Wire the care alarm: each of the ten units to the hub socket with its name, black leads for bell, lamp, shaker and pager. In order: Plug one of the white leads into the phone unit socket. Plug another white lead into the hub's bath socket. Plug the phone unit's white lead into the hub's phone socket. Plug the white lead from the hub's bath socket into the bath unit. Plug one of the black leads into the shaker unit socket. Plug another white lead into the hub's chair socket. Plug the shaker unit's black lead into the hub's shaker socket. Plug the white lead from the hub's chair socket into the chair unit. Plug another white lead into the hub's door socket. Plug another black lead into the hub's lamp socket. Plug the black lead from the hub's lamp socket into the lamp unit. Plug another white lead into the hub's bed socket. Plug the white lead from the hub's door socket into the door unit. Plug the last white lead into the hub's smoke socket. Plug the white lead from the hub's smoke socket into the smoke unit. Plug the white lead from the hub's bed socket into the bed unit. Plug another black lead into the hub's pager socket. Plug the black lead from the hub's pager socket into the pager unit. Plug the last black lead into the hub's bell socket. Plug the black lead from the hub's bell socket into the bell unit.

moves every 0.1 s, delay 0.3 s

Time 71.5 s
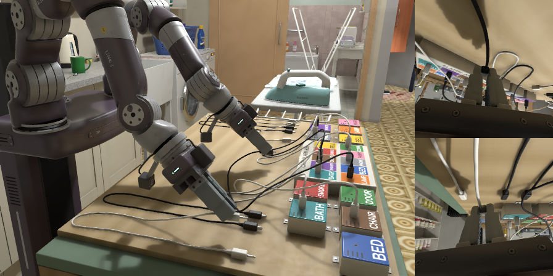C519 R510575387568568473511527596012e439477430 L540575468569573502474521594012e462496513

R548482540465467513500 L544482537472472502500
R549488541466466514500 L546488538472471501500
R549492542467466514500 L547491539472471501500
R550494541468466514500 L547493539472471500500
R551496540469466513500 L548496539472471500500
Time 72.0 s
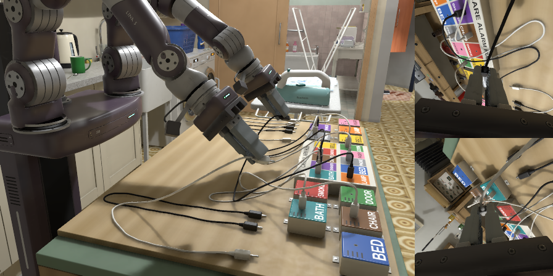C519 R530559404569567472450572549012e440479444 L557560483563577495434557549012e468490523

R551497539469466513500 L548498539472472500500
R551498539469466512500 L548499539472472500500
R551498539470466512500 L547501538472473501500
R552499539470465511500 L546504538471474502500
R550501538470464510500 L546508537471475503500
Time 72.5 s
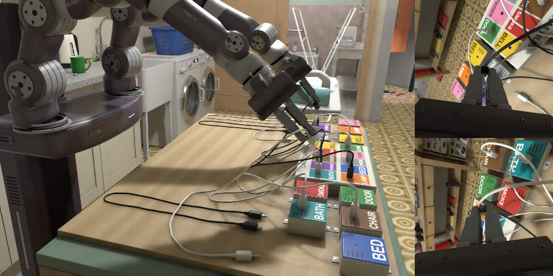C519 R557557425566570474426559468012e459487451 L582558502565575489425562479011e483496531

R539504530470464508500 L542518533471476504500
R526506519472467507500 L535528528471476505500
R512504508482479504500 L520530516471477506500
R503501502493492501500 L506526504473479507500
L498514499483487504500
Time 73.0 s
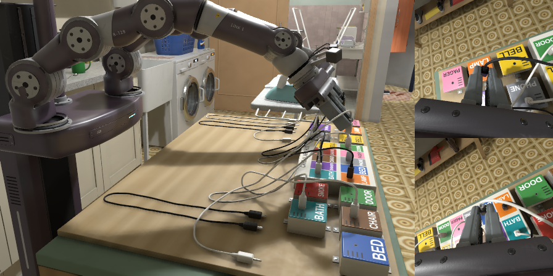C519 R581558443567571478459510409012e475505458 L606564521566573481445530422011e501512540

R497498498 L497504499494495501500
hold
hold
hold
hold
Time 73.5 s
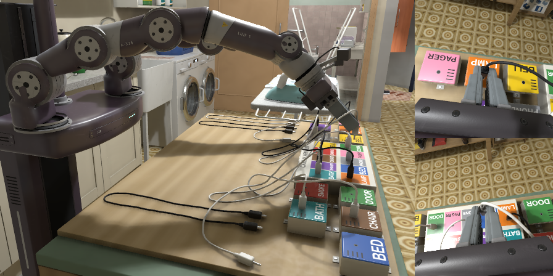C519 R584559445568571479471499404012e476507458 L610573524566571475465500406011e503518542

R497499499 L497499498
R497499497
L497498498
L498498499
hold
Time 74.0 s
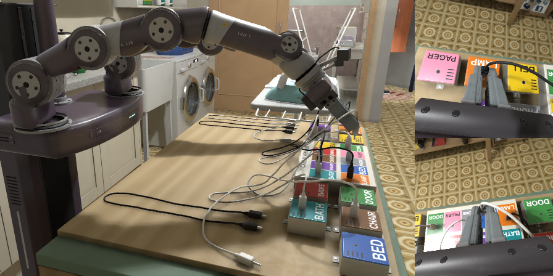C519 R584559444568571479470499404012e475506458 L610573523566571475465500406011e503518542

R498499500
R497503500 L498500499
R497514500500499500500 L499507499499500500500
R497524501 L499513499
R497531500500499500500 L499516500
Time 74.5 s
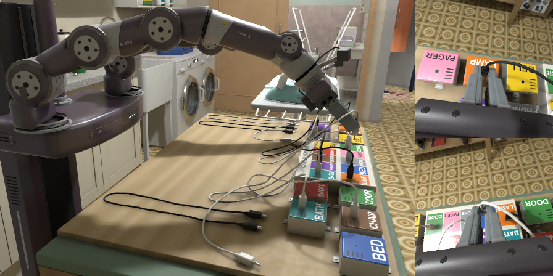C519 R583559444568571479470500404012e475506458 L609573523566571475465500406011e503518542

R498530500 L498513500
R498524499
R499520500
R500516500
R499512500 L498506499
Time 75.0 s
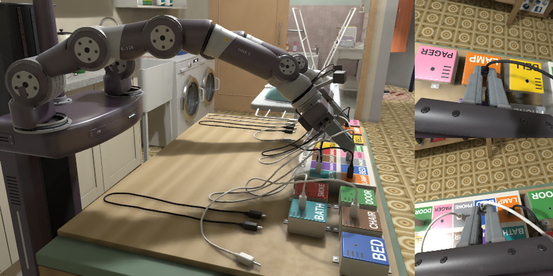C519 R583573444568571480472499404012e477512457 L610578523567570474465499406011e504521542

R499507500
hold
hold
hold
R498502499 L497506500
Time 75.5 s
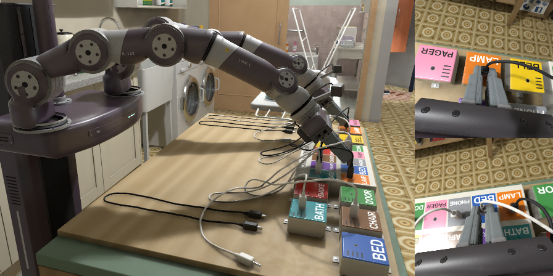C519 R583578444568570479472499404012e478515457 L610578523567570474465499406011e504521542

L496506500
L497505498
L498505497
L500505497
L501505498
L500505500
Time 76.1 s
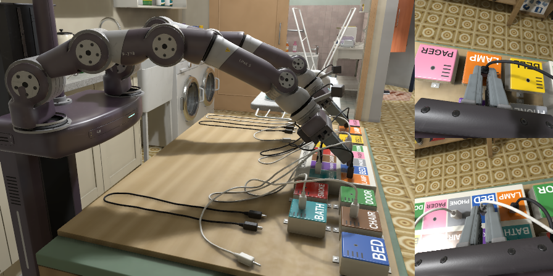C519 R583578444568570480472500404012e478515457 L609579523567570475465499406011e503521542

L499505501
L498504501
L496504500
L497504499
L498504499
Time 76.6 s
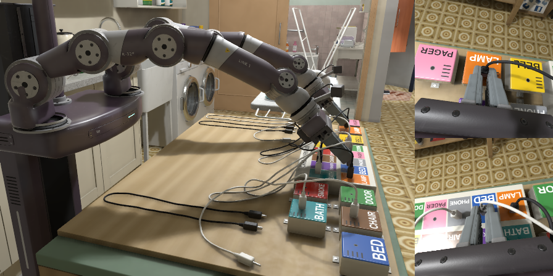C519 R583578444569570480472500404012e478515457 L609579523567570474465499406011e504522542

L499504499
hold
hold
hold
R499507499501500501500 L499508499501500502500
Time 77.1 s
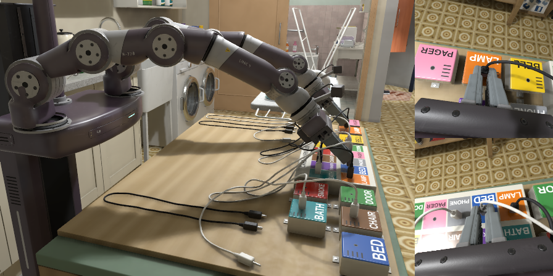C519 R583578444568570480472500404012e478515457 L609579523567570474465499406011e504521542

R499512499501500502500 L500511498
R500516499 L500516498501500503500
R500520499500500503500e503512500 L500520498e504517499
R500519499e504511499 L500521498
hold
hold
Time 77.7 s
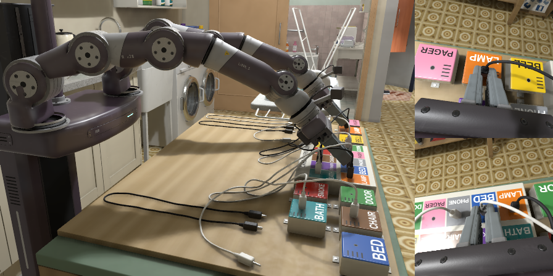C519 R583580444569570480472500404012e479518457 L609579523567570475465500406011e505524542

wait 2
R499508499500500502500 L499508499500500503500
R498501499500500501500 L499501499500500502500
R498498499 L499498499
R498496499 L499496499
hold
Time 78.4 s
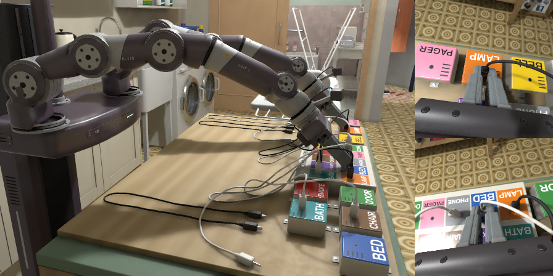C519 R583580444569570480472500404012e479518457 L609580523567570475465500406011e504525542

L498496499499500499500
hold
hold
R498496499500500499510 L498496499500500499510
R498496499500500499506 L498496499500500499506
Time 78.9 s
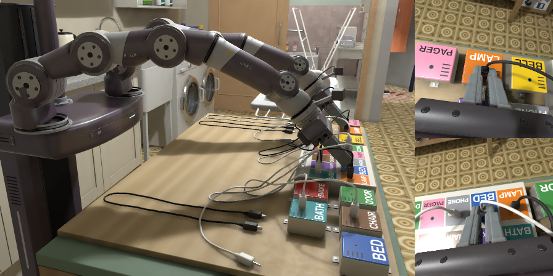C519 R583580444568571480472500404012e478515457 L610580523565571475465499406011e504522542

hold
hold
R497500500 L498499501
R488493503 L489492504
R479486505 L479484507502501500500
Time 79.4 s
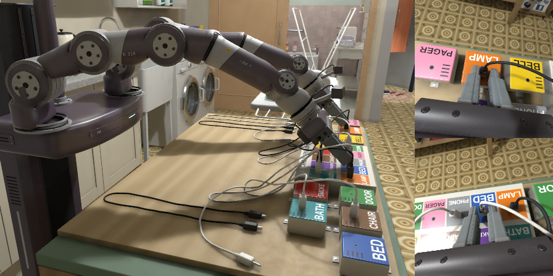C519 R583579444568570480472500404018e478515457 L609579523566571475465499406017e504522542

R481487505 L474477510514505498500
L474475512527511496508
L475474512533515495500
R497499499503503500500 L474473513534517496500
R484486504515517498500 L472472516534520496500
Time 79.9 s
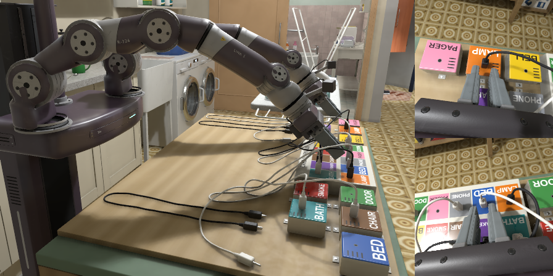C519 R577575446568570480472500404018e474506458 L602573526567572481461512409020e496509542

R470471511529532496508 L471472519534524495500
R462463523536541494500 L472474523536528494500
R461465535537542493500 L474478526536530494500
R468475547536541493500 L476482529537531493500
R476484556535540493500 L478485531537533493500
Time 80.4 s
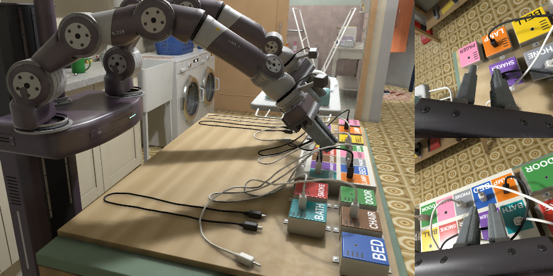C519 R572570448566572480451520415025e470499460 L590561534571571499441558444025e484495542

R482491562535539492500 L480488533538533494500
R486495565534537490500e490507527 L480490534538533495500
R489499565534536490500e492514528 L479493534538533497500
R490503565535536490500 L479494535538532500500
R493510564535535490500 L479496535538530503500
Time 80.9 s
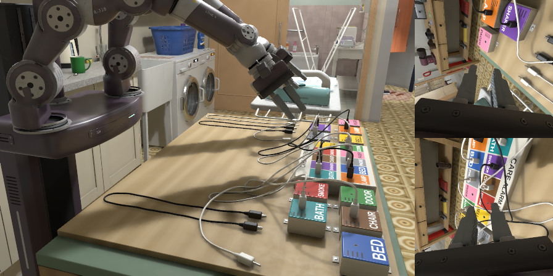C519 R557558476563576481424564503026e457490474 L577551551580560500444575537025e472478550

R496518560535535490500 L480498534537529505500
R502533546536536490500 L483499528536528508500
R507545531536537490500 L487500520533526510500
R508543514536537490500 L493500510521516507500
R507532503534535490500 L498500504508506503500
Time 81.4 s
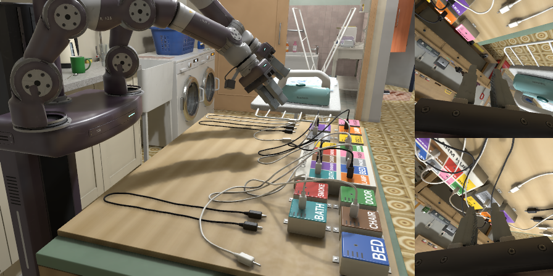C519 R554562507566574485458552574026e456499486 L568549568578563496479532592025e469471557

R503516498522523493500
R500505498509509497500
hold
hold
L499499499
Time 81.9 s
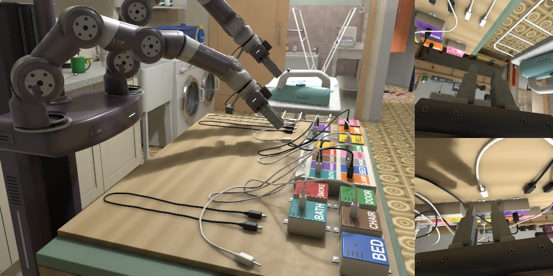C519 R558580515569571485519502598026e459518491 L565549574571571498502501600025e470467559

hold
R499499499
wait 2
R507509499501494500500
R514518499501490501500
R511521499501492501500
R505518499
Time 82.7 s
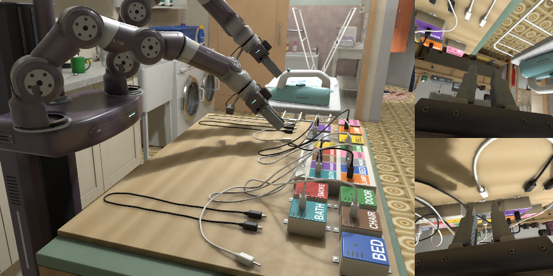C519 R558580515570570486519501598026e460519491 L565549574571571498501501600025e470467559

R500513499
R499509500
hold
hold
R499501499500500500474
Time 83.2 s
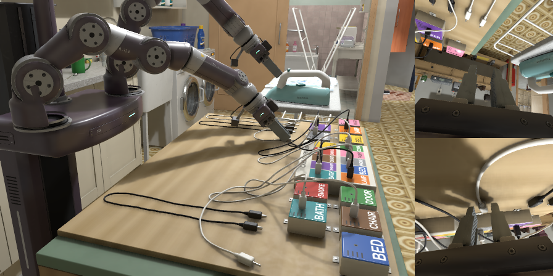C519 R563590514570571493510500600026e463525490 L565549574571571498501501600025e470467559

hold
hold
hold
hold
hold
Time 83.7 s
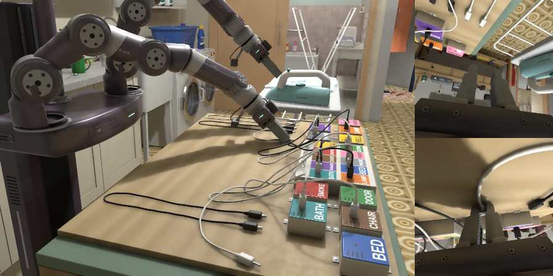C519 R563591514570571493510500600012e463526490 L565549574571571498501501600025e470468559

R488492500
R479482501502501500500
R479465500512511500500
R484454496522523500500
R490449485527529501500
R495450472528530501500
R501460456528531500500
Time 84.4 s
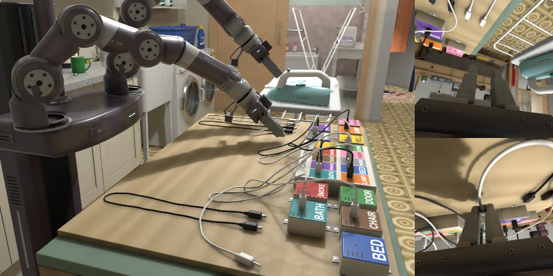C519 R557584515570571494515493599012e458518488 L565549574571571498501501600025e470467559

R505470445529532500500
R508480439529532500500
R509487437528533499500
R511491437527534498500
R511492437527534498500
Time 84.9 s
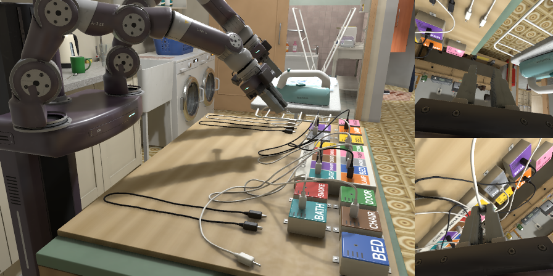C519 R556562498567574494560450562012e453504478 L565549574571571498502501600025e470468559

R511495437528533497500
R512496436528533496500
R512496437528533496500e510510473
R512497437528533496500
R512498437528533495500
